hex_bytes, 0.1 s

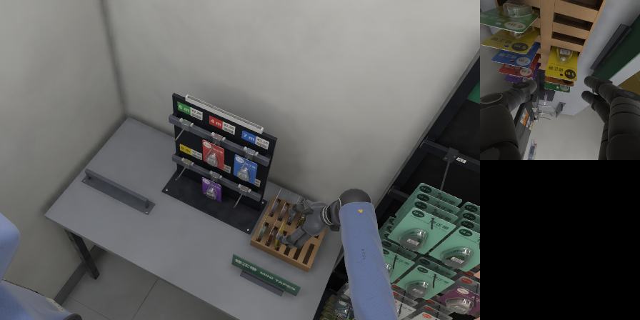R 271 1358 679, -49 84 23, -32 7 -95, 87, tips 0 -55 177, 15 54 178, -15 54 178. Base. Camera 1533, 6 82 56, 100 -8 0

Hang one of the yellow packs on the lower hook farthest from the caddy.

80280680B8008008006C9800800800800800800800800800800800800
